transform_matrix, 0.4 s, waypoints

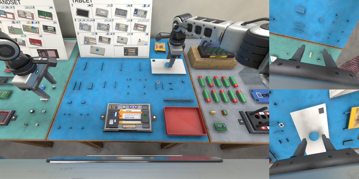R 587 -192 48, 0 0 -100, 100 -1 0, 52. L 367 347 112, 0 0 -100, -100 1 0, 60. Base. Head 0 58. Camera 109 0 519, 53 0 -85, 0 -100 0
right matrix: 0.013 1.000 -0.004 0.587 1.000 -0.013 -0.002 -0.192 -0.002 -0.004 -1.000 0.048; gripper: 0.052
left matrix: -0.011 -1.000 0.000 0.367 -1.000 0.011 0.004 0.347 -0.004 0.000 -1.000 0.112; gripper: 0.060
base: 0.000 0.000 0.000
head: 0.000 1.013

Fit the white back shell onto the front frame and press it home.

right matrix: 0.010 1.000 -0.002 0.587 1.000 -0.010 -0.005 -0.191 -0.005 -0.002 -1.000 0.024
left matrix: -0.011 -1.000 0.000 0.367 -1.000 0.011 0.003 0.347 -0.003 0.000 -1.000 0.111
head: 0.000 1.011
